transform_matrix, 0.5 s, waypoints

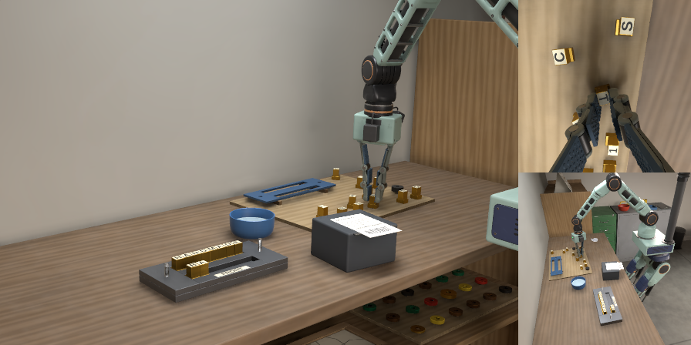R 541 -67 846, 0 0 -100, -92 -39 0, 14. Base. Camera -521 1166 1298, 74 -62 -25, -64 -77 2
matrix: 0.389 -0.921 0.004 0.541 -0.921 -0.389 -0.003 -0.067 0.004 -0.002 -1.000 0.846; gripper: 0.014
base: 0.000 0.000 0.000

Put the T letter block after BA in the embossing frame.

matrix: 0.381 -0.925 -0.001 0.539 -0.925 -0.381 -0.006 -0.061 0.005 0.003 -1.000 0.886; gripper: 0.007
